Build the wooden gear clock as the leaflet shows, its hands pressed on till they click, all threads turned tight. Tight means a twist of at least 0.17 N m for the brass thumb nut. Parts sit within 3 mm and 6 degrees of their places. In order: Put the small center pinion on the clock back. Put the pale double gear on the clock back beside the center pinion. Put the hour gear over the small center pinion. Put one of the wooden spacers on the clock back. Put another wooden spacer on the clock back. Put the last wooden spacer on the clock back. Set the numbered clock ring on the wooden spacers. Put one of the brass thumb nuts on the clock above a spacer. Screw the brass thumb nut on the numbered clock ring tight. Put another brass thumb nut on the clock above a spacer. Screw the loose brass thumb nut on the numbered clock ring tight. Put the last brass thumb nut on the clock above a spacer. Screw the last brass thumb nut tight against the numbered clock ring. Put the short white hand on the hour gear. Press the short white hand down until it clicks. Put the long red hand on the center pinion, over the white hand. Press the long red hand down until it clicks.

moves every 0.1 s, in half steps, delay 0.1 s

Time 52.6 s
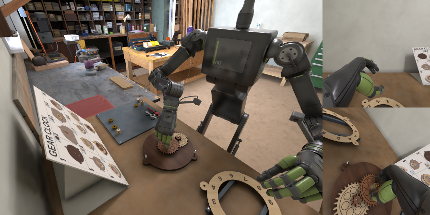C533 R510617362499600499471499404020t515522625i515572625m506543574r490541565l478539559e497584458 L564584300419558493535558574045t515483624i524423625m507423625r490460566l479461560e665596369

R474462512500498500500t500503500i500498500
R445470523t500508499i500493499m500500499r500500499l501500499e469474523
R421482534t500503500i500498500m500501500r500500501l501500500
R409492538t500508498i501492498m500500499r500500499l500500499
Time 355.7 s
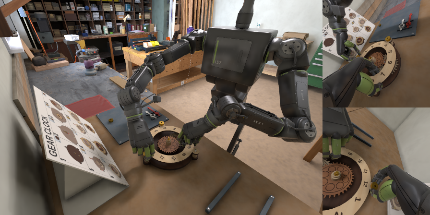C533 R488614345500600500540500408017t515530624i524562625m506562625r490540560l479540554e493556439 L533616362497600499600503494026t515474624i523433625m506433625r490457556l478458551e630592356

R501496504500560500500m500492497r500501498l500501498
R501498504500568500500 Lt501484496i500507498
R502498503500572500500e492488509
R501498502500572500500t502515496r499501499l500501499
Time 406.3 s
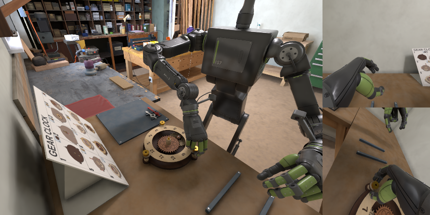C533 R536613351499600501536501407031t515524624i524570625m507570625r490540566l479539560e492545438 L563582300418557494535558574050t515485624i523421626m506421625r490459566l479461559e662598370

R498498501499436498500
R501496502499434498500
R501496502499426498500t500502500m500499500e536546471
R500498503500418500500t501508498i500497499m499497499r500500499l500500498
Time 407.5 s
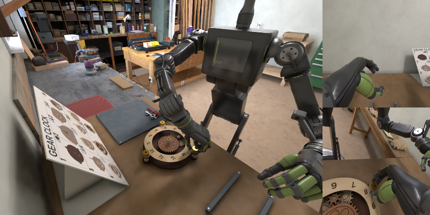C533 R536613351500600501599500484023t515525624i524563626m506564626r490540566l479539560e507555425 L564582300418557494535558574050t515485624i523421626m506421625r490459566l479461559e662598370

Rt501511498i499497499m500493498r500500497l500500498
Rt501516496i499494498m499491497l501500497
Rt501515496i499493498m499490497r500500497
R500498503500514500500t501515496i499491497m499489496r500500497l501501497
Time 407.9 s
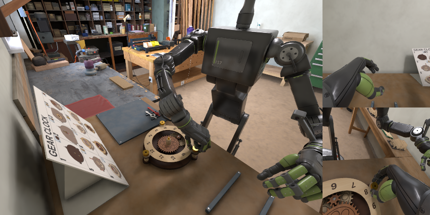C533 R536613351500600500599500483017t515530624i524562625m506563626r490540564l479539557e506555425 L563582300418557494535558574050t515485624i523421626m506421625r490459566l479461559e662598370

R500498503501534502500m500489496r500500497
R498498504501558502500r500500497l500500498e454494542
R499498506498576501500r500500497l500500498
R499498506498580501500
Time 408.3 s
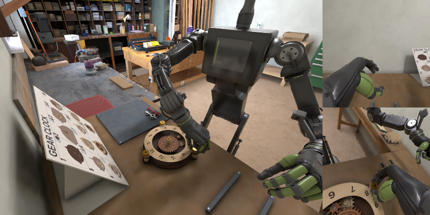C533 R536613351499600501589501454017t515530624i524562625m506562626r490540560l479540554e497554433 L564582300418557494535558574050t515485624i523421626m506421625r490459566l479461559e662598370

R502498506500576500500i498493498r500501498l500501498
R502500506500572500500
R502500506500570500500
R504500505500568500500r500501499l500501499e496512511
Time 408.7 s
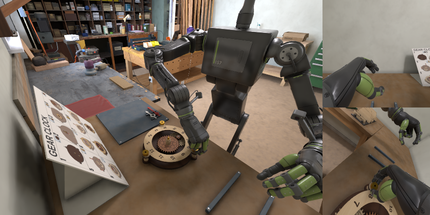C533 R536613351499600500552501415017t515530624i524562625m506562626r490541558l479541552e492548438 L563582300418557494535558574050t515485624i523421626m506421625r490459566l479461559e662598370

R504500505500570500500e507554510
R504500505500580500500e520572503
R504500505500592500500t502515496r499501499l500500499
R502498503500602500500
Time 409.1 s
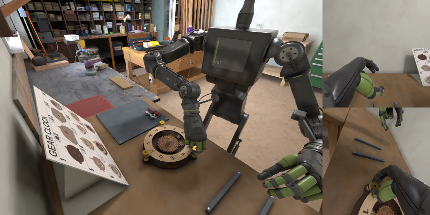C533 R536613351500600501508501400017t515530624i524562625m506562626r490542557l478542552e493557440 L563582300418557494535558574050t515485624i523421626m506421625r490459566l479461559e662598370

R504500502498606501500
R504500502500606503500
R504498502501604502500e576514438
R504500502501600502500e573484434
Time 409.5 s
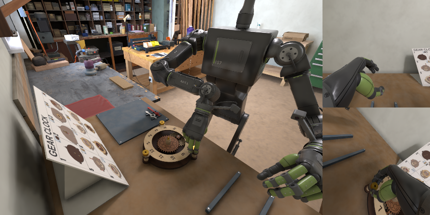C533 R536613351500600500431500428017t515530624i524561625m506562626r490542556l478542551e508565428 L563582300418557494535558574050t515485624i523421626m506421625r490459566l479461559e662598370

R504498502501594502500e569472439
R504498502500582500500e564472448
R504498502500566500500r500501499e556480461
R506498501500544500500t501507498i499497499m500495498
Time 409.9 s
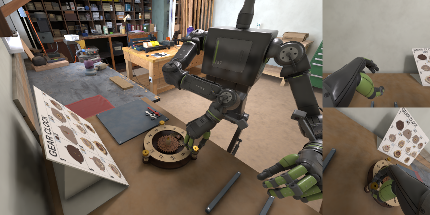C533 R536613351500600500401500484017t514530624i524561625m506562626r490542556l478542551e520560418 L563582300418557494535558574050t515485624i523421626m506421625r490459566l479461559e662598370

R506498501500524500500t500499500i500501500m500501500r500499500e525488484
R504500502500508500500t500497500i500502500m500502500r500499501
R504500502500498500500t501496500i500504500m500503500
R504500502500482500500t501494500i500507500m500507499r500499502l500499502
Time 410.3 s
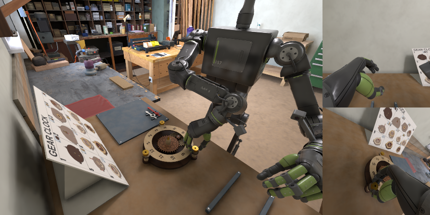C533 R536613350500600500400500499022t514527624i524564625m506565626r490542556l478542551e522558416 L563582300418557494535558574050t515485624i523421626m506421625r490459566l479461559e662598370

R502498503500462500500t501497500i500506500m500506499r500497503l501498505
R499498506500442500500t500499500m500505499r500499506l500499504
R499498506500424500500i500501500m500501500r500500504e437482532
R498498504499412498500m500499500r500500503l500500502
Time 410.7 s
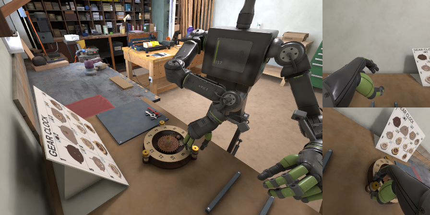C533 R537613350499600501406500467032t515524624i524570625m506572625r490540561l478540555e513557421 L564582300418557494535558574050t515485624i523421626m506421625r490459566l479461559e662598370

R499498506500404497500m500498500r500500502
R499496506502400499500r500500502l501500502e430476554
R499496506500396500500r500500502
R500496503499400498500r500500502l500500502e448476548
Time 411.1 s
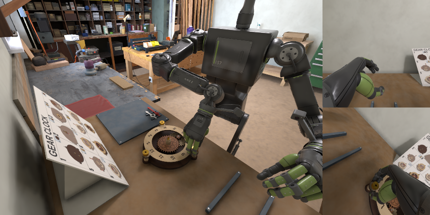C533 R537613351499600501443501418031t515524624i524570625m506570625r490540564l478540557e501553429 L563582300418557494535558574050t515485624i523421626m506421625r490459566l479461559e662598370

R498500504500406497500
R498498501500414497500l500500501
R498496501498424497500e485478514
R498496501498432497500l501499501
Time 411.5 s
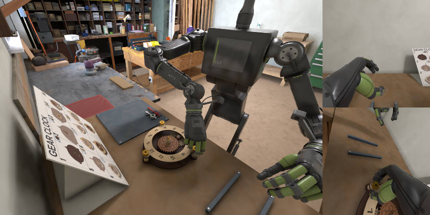C533 R537613351499600501516501401031t515524624i524570625m506570625r490540566l478540559e492547438 L563582300418557494535558574050t515485624i523421626m506421625r490459566l479461559e662598370

R498496501499436498500
R498498501500434500500
R498496501500432500500
R501496502499430498500e527550483
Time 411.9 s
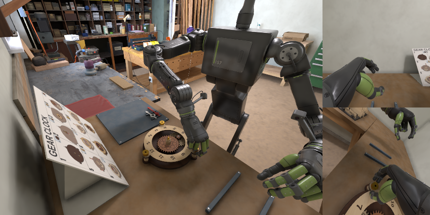C533 R536613351499600501560501420031t515524624i524570625m506570625r490540566l479539560e493550437 L563582300418557494535558574050t515485624i523421626m506421625r490459566l479461559e662598370

R500498503499424498500t500505500i500498500m500498500l500500499
R500500503499420498500t500504500i500496500m500496500l501500500
R501496502499426498500t500504500i500495500m500495500l500500501
R501496502498442501500t500503500i500495500m500495500l500500501
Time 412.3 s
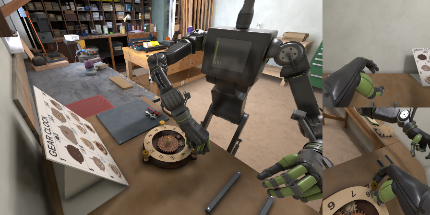C533 R536613351500600501593500463025t515527624i524567625m506567625r490540566l479539559e503556428 L563582300418557494535558574050t515485624i523421626m506421625r490459566l479461559e662598370

R500496503498464501500t500499500i500495500m500495500
Ri500495500m500495500
Ri500495500m500495500
R498498504500502500500t500502500i500499500m500499500
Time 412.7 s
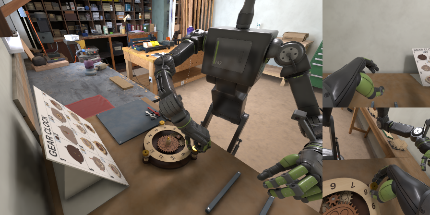C533 R536613351500600500599500484021t515526624i524562626m506562626r490540566l479539560e507556425 L564582300418557494535558574050t515485624i523421626m506421625r490459566l479461559e662598370

Rt500508498i499497498m500497498r500500499l500500499
Rt501515497i499494498m500494497r500500497l501500497
Rt501517495i498491497m500492496
Rr500500497l501500497
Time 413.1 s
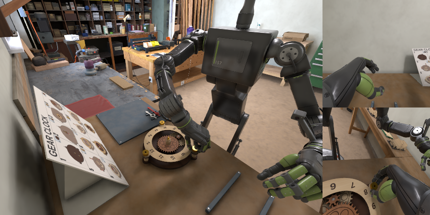C533 R536613351500600500599500484018t515529624i524562625m506561625r490540564l479539558e507556425 L563582300418557494535558574050t515485624i523421626m506421625r490459566l479461559e662598370

R500498503498504501500i498489497m499491497r500500497l501500497
R501498504498522501500
R501498504501544502500r500500497l500500498
R498498504501564502500e453494544
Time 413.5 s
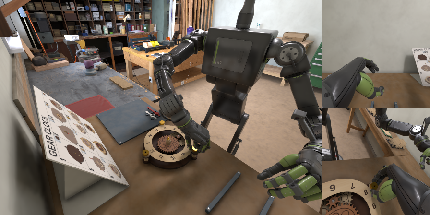C533 R536613351500600500596500473017t514529624i523561626m506561625r490540561l479539555e502556429 L564582300418557494535558574050t515485624i523421626m506421625r490459566l479461559e662598370

R498498504500580500500t503516495i499491497m500492496r500501497l500500498
R499498506500580500500
R501500504500576500500
R502500506500572500500t503516496m500491496r499501499l500501499e478480521
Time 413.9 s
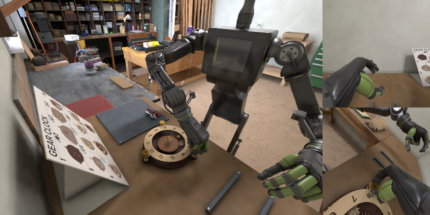C533 R536613351499600501573501431016t514529624i524561626m506561625r490540558l479539553e495554436 L563582300418557494535558574050t515485624i523421626m506421625r490459566l479461559e662598370

R502500506498572501500e490512517
R504500505501574502500e504540512
R502500503500578500500t505516495r500502499l500501499
R502500503498586501500
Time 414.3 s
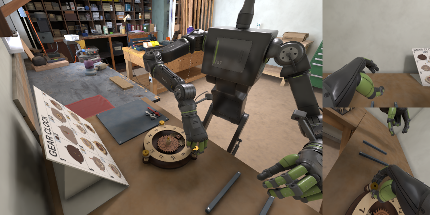C533 R536613351500600501521501402016t513529624i524560625m506561625r490541557l478540552e493557440 L563582300418557494535558574050t515485624i523421626m506421625r490459566l479461559e662598370

R502500503500594503500
R504498502501600502500
R503498500501602502500
R504500499501604502500e572520439
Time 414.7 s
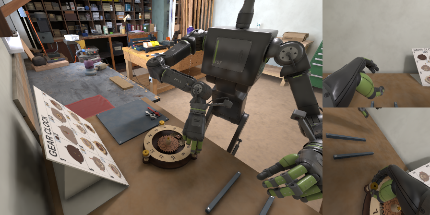C533 R536613351500600500454500411017t514529624i524560625m506561625r490543556l478541551e502563433 L563582300418557494535558574050t515485624i523421626m506421625r490459566l479461559e662598370

R506498501501604502500e576500434
R506498501501598502500e574480435
R504498499501588502500e572474442
R503498500501572502500e561482458
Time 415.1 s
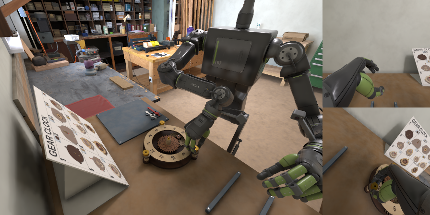C533 R536613351500600500409500458016t514529624i524560625m506561625r490543556l478541551e513562423 L563582300418557494535558574050t515485624i523421626m506421625r490459566l479461559e662598370

R501498504501556502500t503512497i499494498m500494498l500501500e549486469
R501498504500534500500t501503499i500498499m500498499l500501500
R502498503500514500500t500499500i500501500m500501500l500499500
Rt500497500i500503500m500503500l500499500
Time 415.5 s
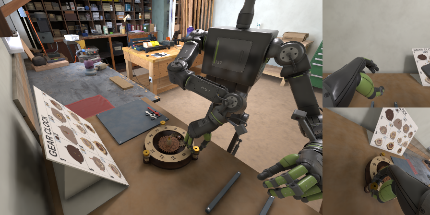C533 R537613350500600500400500499018t514528624i525561625m506561625r490543556l478542551e522559416 L563582300418557494535558574050t515485624i523421626m506421625r490459566l479461559e662598370

R502498503501492502500t500495500i500507500m500506500
R501500504500472500500t501494500i500509500m500508500r500499502l501500502e478490507
R498498504500452500500t501498500i499506500r500498506l501499505
R496498505502434499500m500503500r500499504l501499504
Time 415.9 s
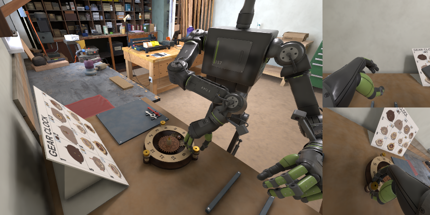C533 R537613350499600500401499490029t514523624i524567625m506568625r490542557l478541552e520558417 L564582300418557494535558574050t515485624i523421626m506421625r490459566l479461559e662598370

R498498504502418499500
R499498506499406498500m500499500r500498503l500500502e427480546
R501496504499400498500r500498504
R501496504499398498500
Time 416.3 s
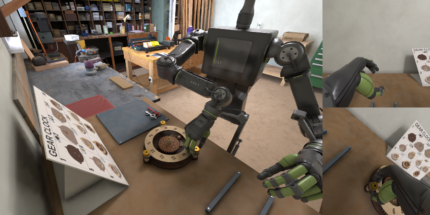C533 R537613351499600500429500430032t515523624i523570625m506570625r490540562l478540556e503554428 L563582300418557494535558574050t515485624i523421626m506421625r490459566l479461559e662598370

R499498506499398498500r500500502l501500502e442480553
R498498504499400498500r500501501
R500498503502404499500r500501501e467460529
R498496501500416497500l500499501
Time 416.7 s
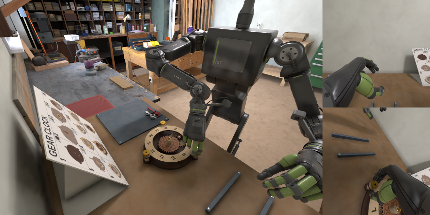C533 R537614351499600501496501400032t515523624i523570625m506570625r490540565l479540559e493548437 L563582300418557494535558574050t515485624i523421626m506421625r490459566l479461559e662598370

R497494500499428498500
R497496500499434498500
R498496501499436498500
R498498501499434498500
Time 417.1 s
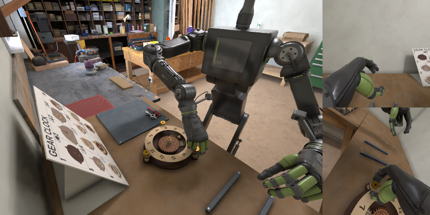C533 R536613351499600501547501412032t515523624i523570625m506570625r490540566l478539559e492547437 L563582300418557494535558574050t515485624i523421626m506421625r490459566l479461559e662598370

R500496503499432498500t500501500i500498500m500498500
R500496503499426498500t500503500i500499500e536544471
R500498503500418500500t500500501m500499500
R501500502500422500500t500504500i500495500m500495500
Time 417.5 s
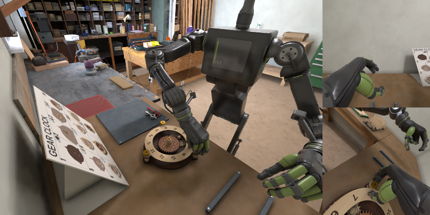C533 R536613351500600501584501446029t515525624i523569625m506568625r490540566l478539559e499555432 L563582300418557494535558574050t515485624i523421626m506421625r490459566l479461559e662598370

R501498502497436500500t500504500
R500496503497460500500t500505500i500495500m500501500
R496498505500480500500t500504500i500499500
Rt500504500
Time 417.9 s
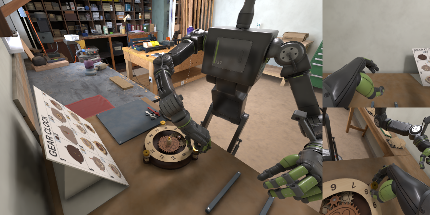C533 R536613351500600500599500483022t515529624i524565626m506566625r490540566l478539559e507555425 L564582300418557494535558574050t515485624i523421626m506421625r490459566l479461559e662598370

R498498504500502503500t500504500
Rt500505500
R501498502500502500500t500502499i500497499m500498499
Rt501506498i499494499m500496499r500500498l501501498
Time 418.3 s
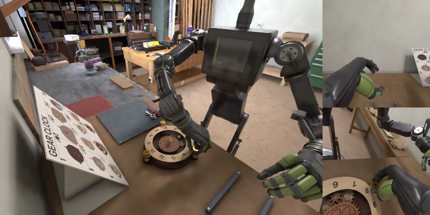C533 R536613351499600500599501484020t515532625i524566626m506568625r490540566l478539559e507555425 L563582300418557494535558574050t515485624i523421626m506421625r490459566l479461559e662598370

Rt501510496i499492498m500494498r500500497
R500496503t501511497r500500497l501501497
R500496503500516500500r500500497
R500496503498538501500t501511497r500500497l500500498
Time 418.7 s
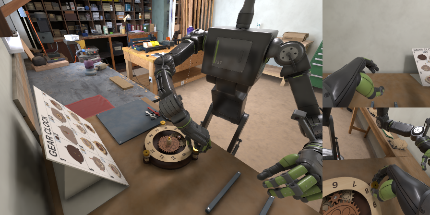C533 R536613351500600501598500482018t515532624i524564626m506566625r490540563l479540557e506556426 L563582300418557494535558574050t515485624i523421626m506421625r490459566l479461559e662598370

R499498506498560501500r500500497l500500498e447494546
R499498506500576500500r500500497l500500498
R501498504500578500500t502512497r500501497l500501498
R501498504500574500500t502513496i498492498m499494498l500501498
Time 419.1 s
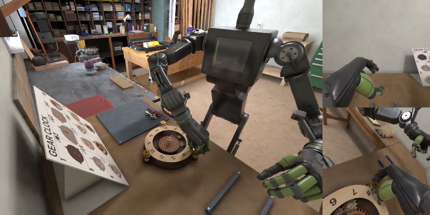C533 R536613351499600501584501446018t514533624i524564625m506567625r490540560l479540554e497554433 L563582300418557494535558574050t515485624i523421626m506421625r490459566l479461559e662598370

R500498503500572500500t503514496m499493498r500501498l500501498
R500498503500570500500t503514495i498491497r500501498l500501498e487484512
R501498504500570500500t502515495m500493498e495520514
R500498503500570500500r499501499e506546508
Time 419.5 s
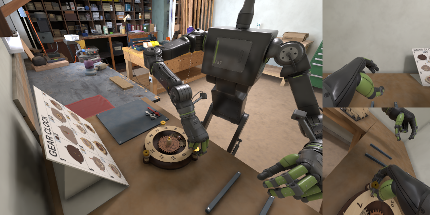C533 R537613351499600501540501408017t515533624i524564625m506566625r490541556l478542551e492551439 L564582300418557494535558574050t515485624i523421626m506421625r490459566l479461559e662598370

R497498502500578500500r499502499
R497498502500588503500m500492497
R498498501500596503500
R502498499498602501500
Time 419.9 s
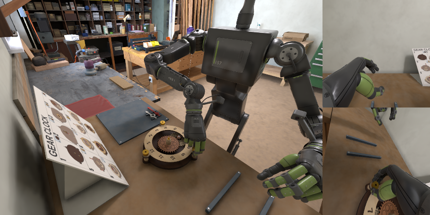C533 R537613351499600501482501402017t515534624i524564625m506567625r490543555l478542551e496559436 L563582300418557494535558574050t515485624i523421626m506421625r490459566l479461559e662598370

R500498500500604500500
R498498501500604500500e573518441
R498498501501600502500e576506441
R500498503501594502500e574488442
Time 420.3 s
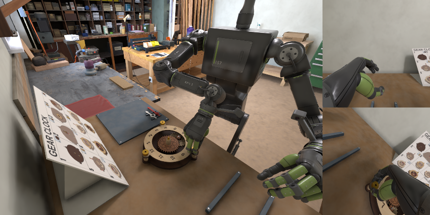C533 R537613351500600500420500441017t515533624i524564625m506566625r490543555l478542551e511563425 L564582300418557494535558574050t515485624i523421626m506421625r490459566l479461559e662598370

R498498504501582502500e565476450
R498498504501566502500e553474461
R498496504500546503500t500508498i499496499m500497499
R499496506500526500500t499500500i500501500m500501500
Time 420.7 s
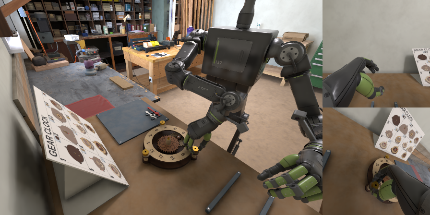C533 R537613350500600501401500488017t516533624i524564625m506566625r490543555l478542551e520559418 L563582300418557494535558574050t515485624i523421626m506421625r490459566l479461559e662598370

Rt500498500i500502500m500502500
R500498503500498500500t500496500i500504500m500504500
R500498503500482500500i500504500m500504500
R501498504500464500500t500498500m500501500e470490513
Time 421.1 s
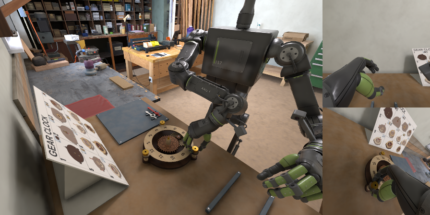C533 R537613350500600501400500497024t515529624i524568625m506570625r490543555l478542551e522559417 L563582300418557494535558574050t515485624i523421626m506421625r490459566l479461559e662598370

R500498503500444500500t500496500i500501500m500499500r500498504l500499503
R500498503499426498500t500496500
R499498506499412498500r500498507l501498506e428480541
R499498506499404498500t500498500l501499503
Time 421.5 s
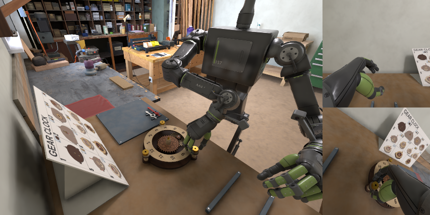C533 R537613350500600501408500461029t515526624i524569625m506570625r490541559l478541553e513557421 L563582300418557494535558574050t515485624i523421626m506421625r490459566l479461559e662598370

R499496506500398500500r500500504l500500503
R501496504500396500500r500500502l500500502e438478554
R501498504500398497500r500500502
R500498503500400497500r500500502e458472541
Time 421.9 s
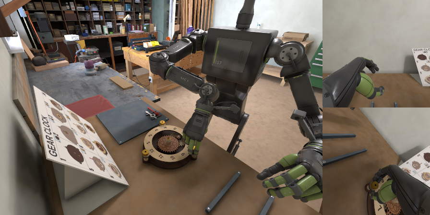C533 R537613351499600501467500406030t515524624i524569625m506569625r490541564l478540558e496551434 L563582300418557494535558574050t515485624i523421626m506421625r490459566l479461559e662598370

R498498504500406497500l501500501e472460523
R498496501498422497500
R497494500498432497500
R497496500499436498500l500499501
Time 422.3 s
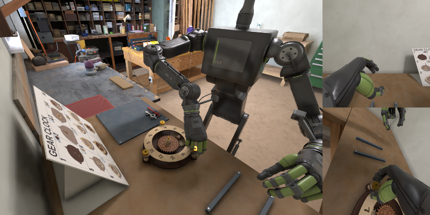C533 R537613351499600501530501405030t515524624i524569625m506569625r490541566l479540559e491546438 L563582300418557494535558574050t515485624i523421626m506421625r490459566l479461559e662598370

R497496500499436498500
R501498502499434498500
R501496502499430498500t500501500e529550479
R500496503500422500500t501506499i500497500m500498500r500500499l501500499
